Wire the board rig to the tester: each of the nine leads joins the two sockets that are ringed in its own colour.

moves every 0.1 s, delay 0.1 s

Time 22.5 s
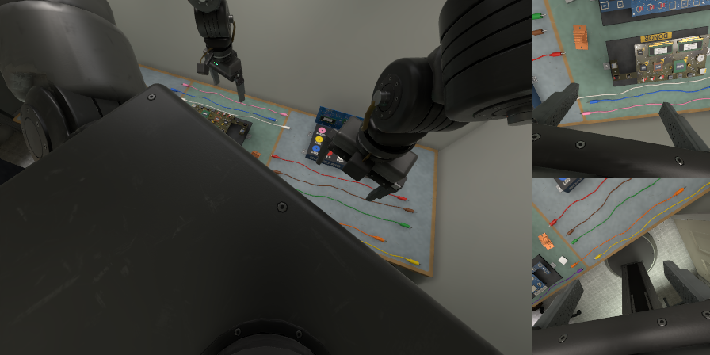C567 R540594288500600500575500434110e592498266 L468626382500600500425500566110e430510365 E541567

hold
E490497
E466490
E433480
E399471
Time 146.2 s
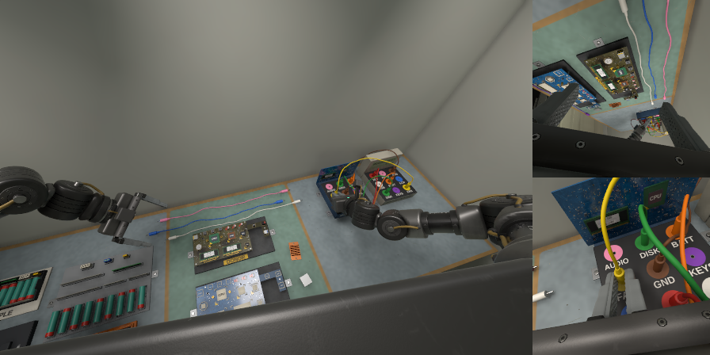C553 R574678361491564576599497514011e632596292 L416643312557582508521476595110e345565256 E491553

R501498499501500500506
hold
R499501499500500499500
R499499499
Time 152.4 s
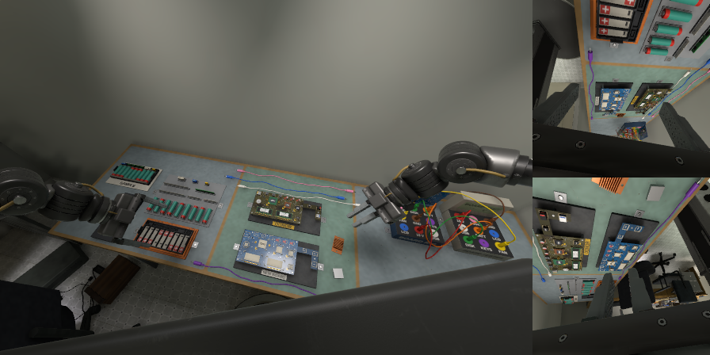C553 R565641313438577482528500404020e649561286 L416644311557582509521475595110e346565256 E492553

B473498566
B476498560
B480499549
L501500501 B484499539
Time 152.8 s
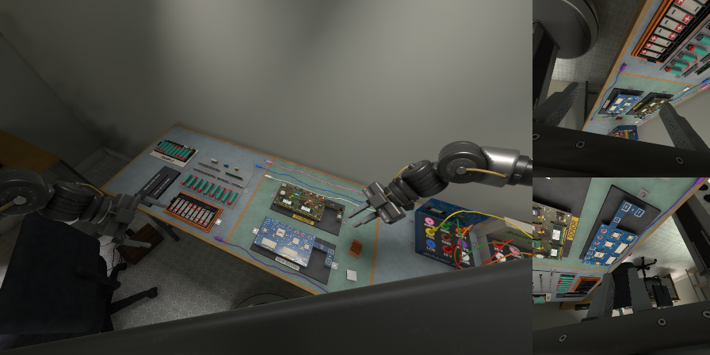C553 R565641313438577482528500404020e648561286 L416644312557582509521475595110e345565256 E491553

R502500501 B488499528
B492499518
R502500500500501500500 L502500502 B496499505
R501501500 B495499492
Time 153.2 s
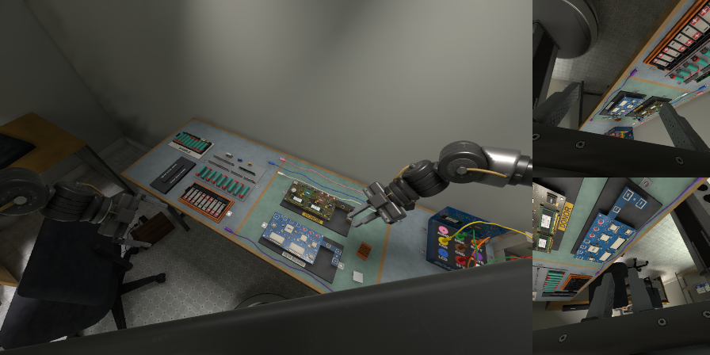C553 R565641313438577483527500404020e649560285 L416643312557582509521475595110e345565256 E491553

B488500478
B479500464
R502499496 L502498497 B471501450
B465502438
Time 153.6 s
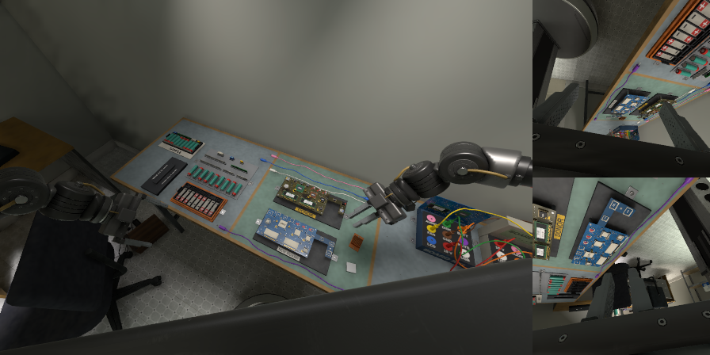C553 R566641313438577483527500404020e649560284 L416644311557582508521476595110e346565255 E492553

B460502428
R501499499 L501500500 B457503424
B455503421
B455503420
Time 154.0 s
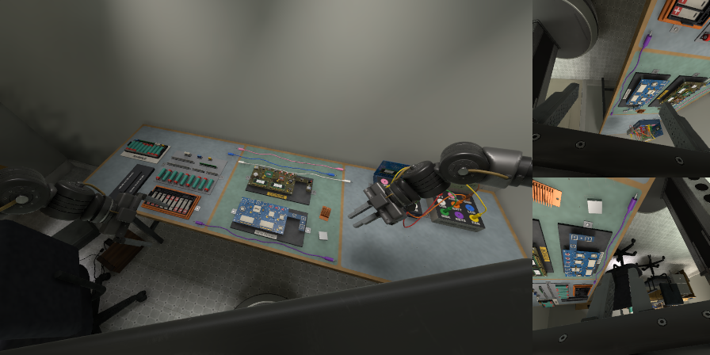C553 R566641313438577483527500404020e648560284 L416644312557582508521476595110e345565256 E491553

B456503423
B459503427
B464503436
B469502447
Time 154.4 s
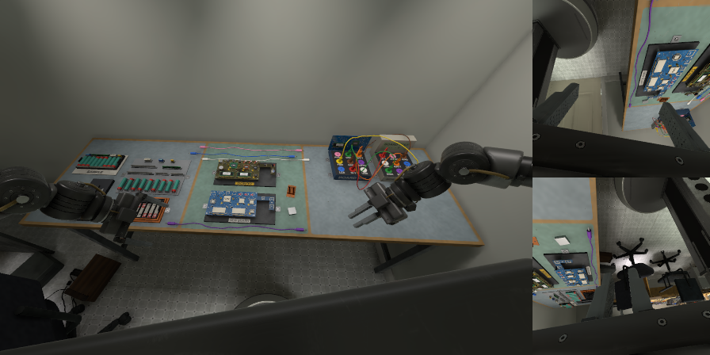C553 R566641313438576483527501404020e648560285 L416643312557582509521475595110e345565258 E491553

L498501502 B476502460
R497500502 L497501501 B484501475
B493501488
L497501501 B501501493
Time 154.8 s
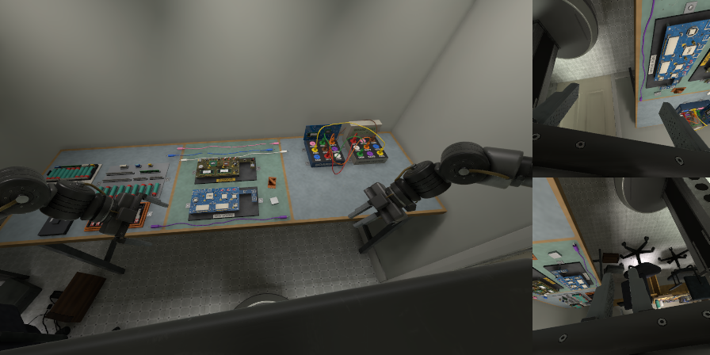C553 R565641313438577483527501404020e648560285 L416643312557582509521475595110e345565258 E491553

B511501486
B520500472
L502501503 B529500458
R502502502 B537499446
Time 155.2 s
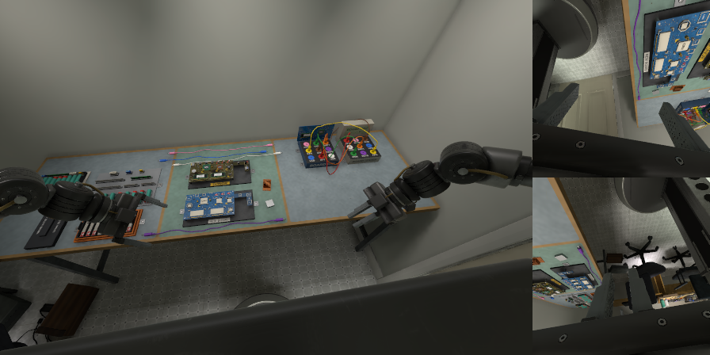C553 R566641313438577483527500404020e649560286 L416643312557582509521475595110e346565257 E492553

B543498437
B548498429
R501500500 L501500501 B552497424
B554497420
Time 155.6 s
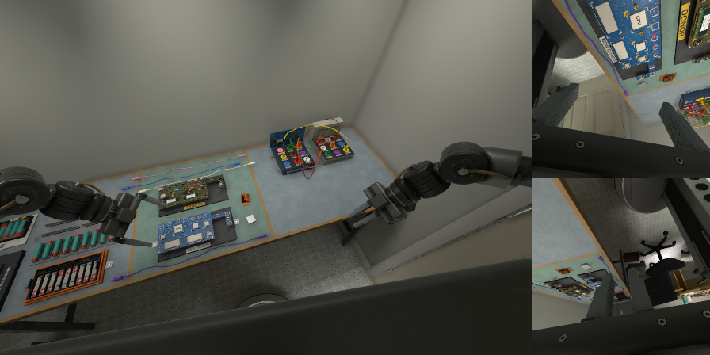C553 R566641313438577483527500404020e649560285 L416644312557582508521476595110e346565257 E491553

B554496418
B554496420
B551496424
B547497432
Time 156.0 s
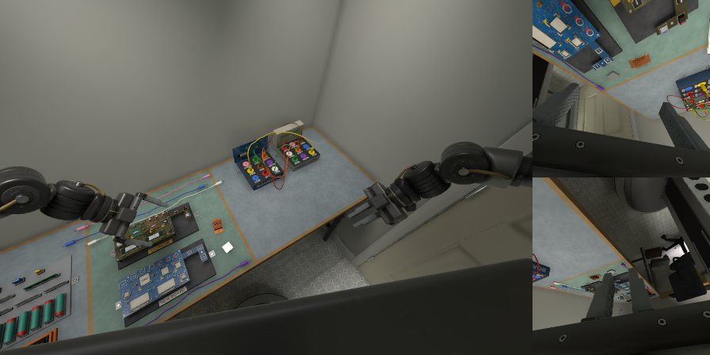C553 R566641313438577483527500404020e649560284 L416644312557582508521476595110e346565256 E491553

B541497441
R500499498 B534498452
B526498462
B517499476
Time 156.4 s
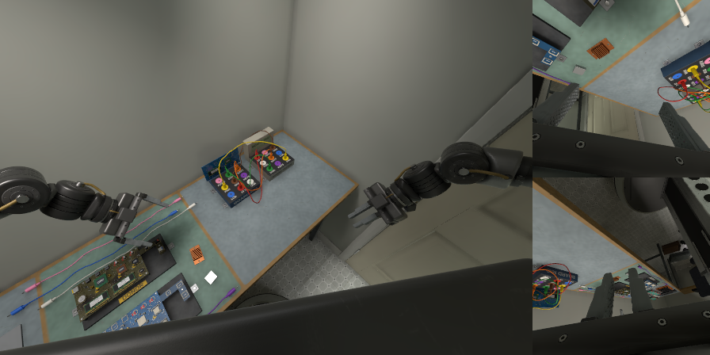C553 R566641313438577483527500404020e649560284 L416644312557582508521476595110e346565256 E491553

R499499498 L499499497 B508499489
R498499498
R498499498
hold
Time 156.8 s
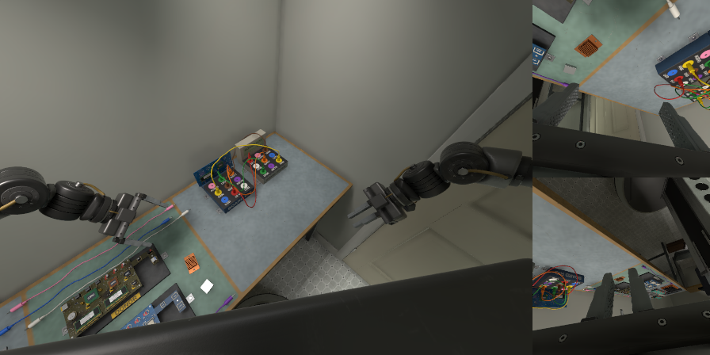C553 R565641313438577483527500404020e649560285 L416644312557582508521476595110e346565257 E491553

hold
hold
hold
hold
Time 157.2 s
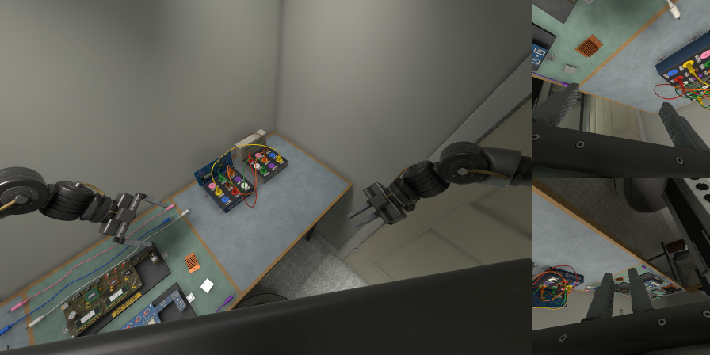C553 R565641313438577483527500404020e648560284 L416644312557582508521476595110e345565256 E491553

hold
E505502
E526509
E553520
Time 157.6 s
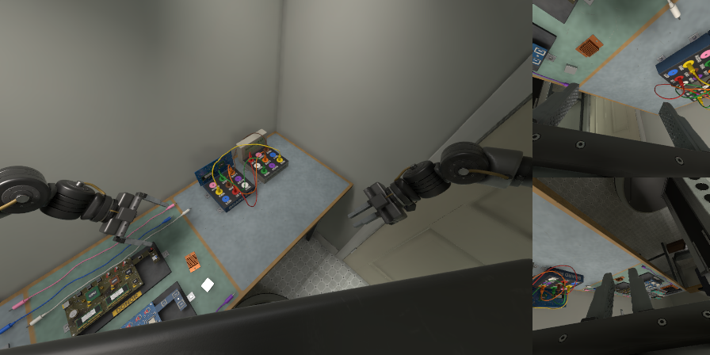C553 R568641311438577485524500403020e650560281 L418643314557582507524476594110e346565261 E493553

E574527
E574528
E552519
hold
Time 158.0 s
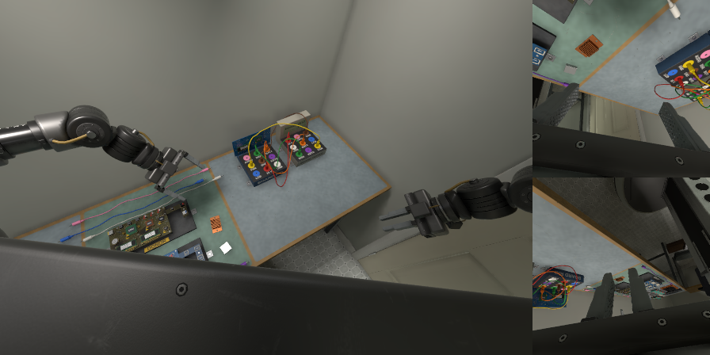C559 R588639291436577503496500400020e658558238 L445641335557582491549476584110e361563304 E509559

hold
hold
hold
hold
hold
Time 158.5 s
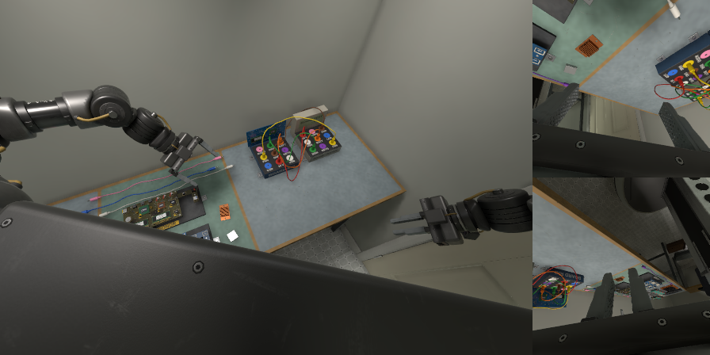C560 R590639287436577505492500400020e658558232 L449641337556582488552476582110e364563309 E512560

L505501492509512488460
L510503482519524477460
L514505471528530469460
L516505464532530468460
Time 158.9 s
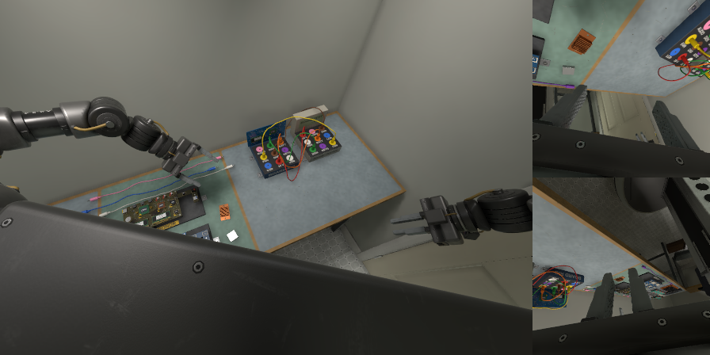C560 R590639287436577505492500400020e658558232 L452642332571569488561448560076e359566303 E512560

L519506458537527470460
L521507455540524474462
L521509452543521480500
L521510450544519486500
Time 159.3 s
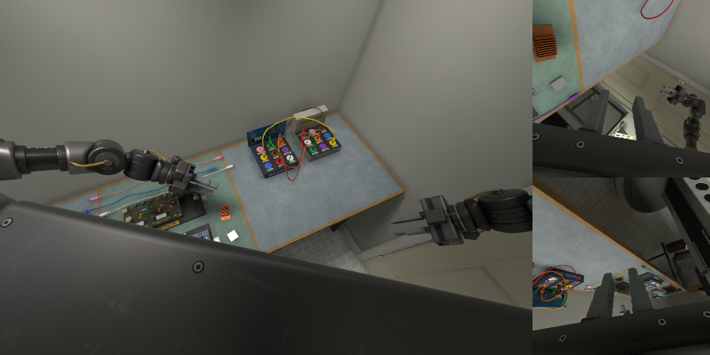C560 R590639287436577505492500400020e658558232 L460645315588546490547412503023e356572295 E512560

L519511451544516493500e499514490
L518512453543515498500
L517515456543515503500
L517518458542516507500
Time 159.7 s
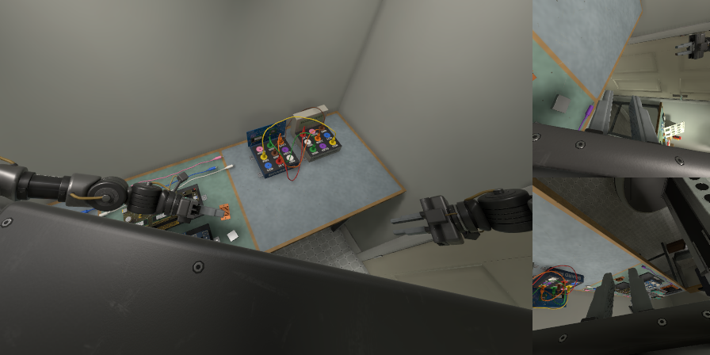C560 R590639287436577505492500400020e658558232 L467650297589546498537425445023e356578291 E512560

L516521460541516511500
L515523462539516514500
L513528466536516516500
L511534470532516517500
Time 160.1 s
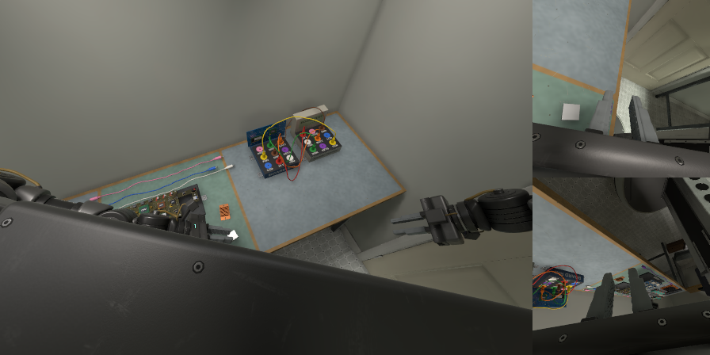C560 R590639287436577505492500400020e658558232 L473659282580559507530470409023e360591288 E512560

L509542476525513515500e523543488
L506546483518509512500
L504543491510505507500
L501535496
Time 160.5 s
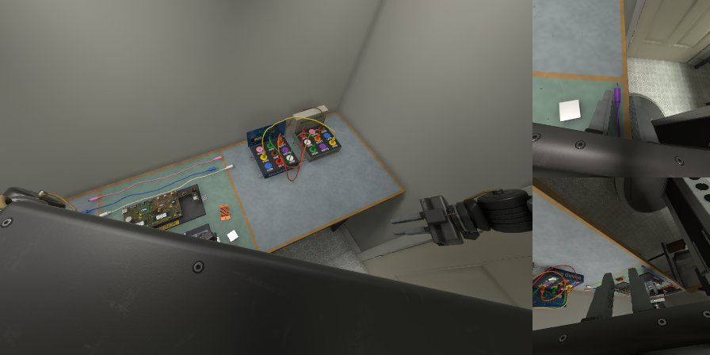C560 R590639287436577505492500400020e658558233 L476676275571569514520500402023e369606283 E512560

L500520500
hold
hold
hold
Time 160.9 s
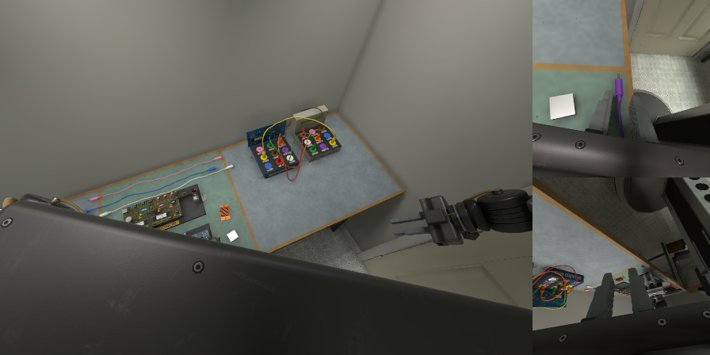C560 R590639287436577505492500400020e658558233 L476681275571569514519500402023e370608283 E512560

hold
L508505503
L515511506
L518515507
L516516505
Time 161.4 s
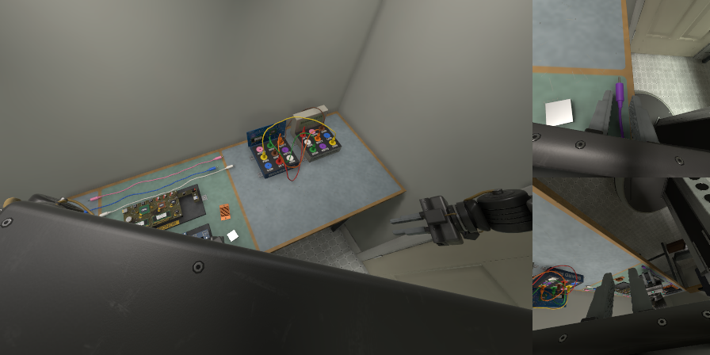C560 R590639287436577505492500400020e658558232 L480684277571569514519500402023e374612284 E512560

L511514502
L506510500
L501506499
L500502500
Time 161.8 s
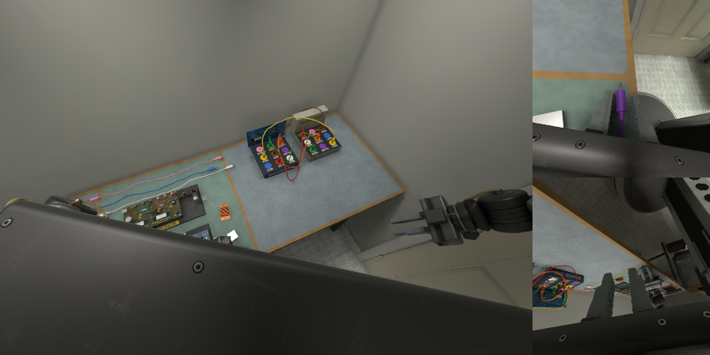C560 R590639287436577505492500400020e658558233 L483688277571569514519500402023e378615285 E512560

hold
L500502500500501501477
hold
hold
hold
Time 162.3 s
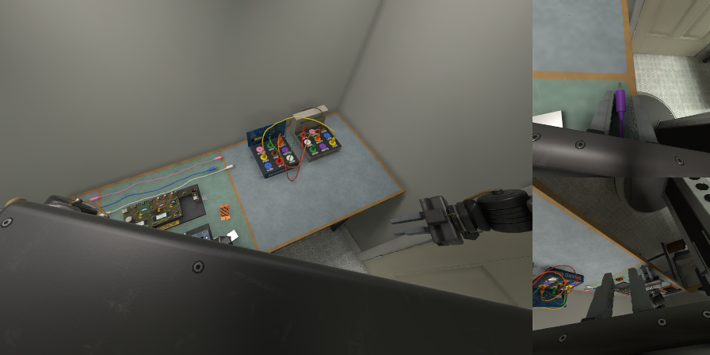C560 R590639287436577505492500400020e658558233 L483688277571569513519500402012e378615285 E512560

hold
hold
L510495511
L521488521
L535480532e522501531
